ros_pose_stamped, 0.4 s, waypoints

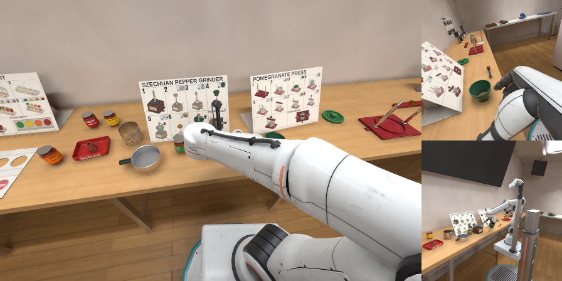R 453 -4 941, 68 -19 -71, -29 -96 -1, 96, tips 21 -14 176, 21 146 177, 9 62 105, -14 57 94, -30 55 84. Base. Head -1 48. Camera 19 155 1426, 67 -1 -74, -2 -100 0
pose: {position: {x: 0.4531, y: -0.0035, z: 0.9410}, orientation: {x: 0.914, y: -0.137, z: 0.378, w: 0.049}}
gripper: {position: 0.0963}
thumb: {thumb_x: 0.0211, thumb_y: -0.0137, thumb_z: 0.1758}
index: {index_x: 0.0214, index_y: 0.1459, index_z: 0.1771}
middle: {middle_x: 0.0091, middle_y: 0.0620, middle_z: 0.1055}
ring: {ring_x: -0.0141, ring_y: 0.0570, ring_z: 0.0938}
little: {little_x: -0.0302, little_y: 0.0555, little_z: 0.0841}
base: {forward: 0.0000, left: 0.0000, turn_left: 0.000}
head: {pan: -0.017, tilt: 0.839}

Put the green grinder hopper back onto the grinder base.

pose: {position: {x: 0.4762, y: -0.1460, z: 0.9217}, orientation: {x: 0.914, y: -0.196, z: 0.346, w: 0.077}}
gripper: {position: 0.0959}
thumb: {thumb_x: 0.0213, thumb_y: -0.0134, thumb_z: 0.1759}
index: {index_x: 0.0214, index_y: 0.1470, index_z: 0.1773}
middle: {middle_x: 0.0090, middle_y: 0.0622, middle_z: 0.1048}
ring: {ring_x: -0.0142, ring_y: 0.0571, ring_z: 0.0937}
little: {little_x: -0.0298, little_y: 0.0554, little_z: 0.0842}
base: {forward: 0.0000, left: -0.0001, turn_left: 0.000}
